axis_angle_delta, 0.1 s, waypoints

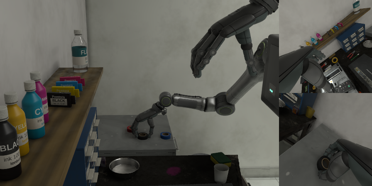R 664 -493 20, 7 0 -100, 100 4 7, 55, tips 18 19 148, 25 91 149, 5 92 150, -15 89 145, -33 92 130. L 448 407 624, 0 0 -100, -100 0 0, 114, tips 18 13 147, 25 -124 148, 5 -124 149, -15 -125 145, -33 -123 122. Camera 635 1172 811, 3 -95 -31, -100 -3 0

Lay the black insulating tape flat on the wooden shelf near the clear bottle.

right position: 0.0 0.0 -0.1; gripper: 5.5; thumb: 0.0 -0.3 0.0; index: 0.0 -0.3 0.0; middle: 0.0 0.1 -0.1; ring: 0.0 -0.2 0.0; little: 0.0 -0.2 0.0
left position: 0.0 0.0 0.0
